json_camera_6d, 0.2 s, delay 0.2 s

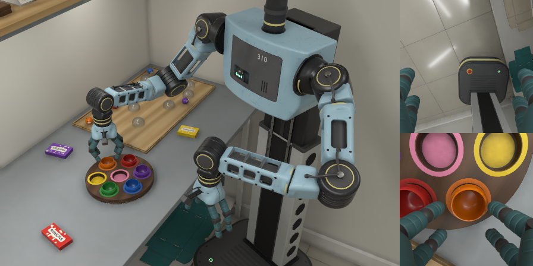R -323 72 1563, -2 80 59, -98 11 -18, 48, tips 19 -32 131, 19 32 131, -19 31 131, -19 -32 131. L 22 229 1234, -2 80 60, -64 -47 61, 112, tips 19 66 131, 19 -66 131, -19 -66 131, -19 66 131. Base. Camera 1051, 2 -80 -59
{"right": {"position": [-0.323, 0.072, 1.563], "rotation": [0.213, 0.583, -0.784, -0.977, 0.110, -0.183], "gripper": 0.048, "thumb": [0.019, -0.032, 0.131], "index": [0.019, 0.032, 0.131], "middle": [-0.019, 0.031, 0.131], "ring": [-0.019, -0.032, 0.131]}, "left": {"position": [0.022, 0.229, 1.234], "rotation": [-0.771, 0.369, -0.519, -0.636, -0.467, 0.614], "gripper": 0.112, "thumb": [0.019, 0.066, 0.131], "index": [0.019, -0.066, 0.131], "middle": [-0.019, -0.066, 0.131], "ring": [-0.019, 0.066, 0.131]}, "base": [0.000, 0.000, 0.000]}

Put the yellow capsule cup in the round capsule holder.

{"right": {"position": [-0.324, 0.010, 1.645], "rotation": [0.213, 0.584, -0.784, -0.977, 0.112, -0.182], "gripper": 0.048, "thumb": [0.019, -0.032, 0.131], "index": [0.019, 0.032, 0.131], "middle": [-0.019, 0.032, 0.131], "ring": [-0.019, -0.032, 0.131]}, "left": {"position": [0.022, 0.228, 1.234], "rotation": [-0.771, 0.368, -0.520, -0.636, -0.467, 0.614], "gripper": 0.112, "thumb": [0.019, 0.066, 0.131], "index": [0.019, -0.066, 0.131], "middle": [-0.019, -0.066, 0.131], "ring": [-0.019, 0.066, 0.131]}, "base": [0.000, 0.000, 0.000]}
